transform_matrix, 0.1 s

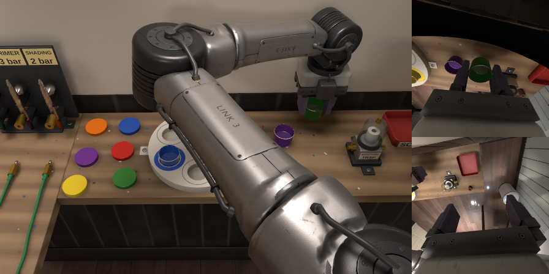R 459 -139 310, 0 0 -100, 0 -100 0, 94. L 512 132 76, 0 0 -100, -4 -100 0, 42. Base. Camera -66 379 637, 66 -2 -75, -4 -100 -1
right matrix: 1.000 0.000 0.000 0.459 0.000 -1.000 0.001 -0.139 0.000 -0.001 -1.000 0.310; gripper: 0.094
left matrix: 0.999 -0.035 0.000 0.512 -0.035 -0.999 0.002 0.132 0.000 -0.002 -1.000 0.076; gripper: 0.042
base: 0.000 0.000 0.000

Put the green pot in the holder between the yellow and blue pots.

left matrix: 0.999 -0.035 -0.002 0.488 -0.035 -0.999 0.003 0.183 -0.002 -0.003 -1.000 0.079; gripper: 0.040
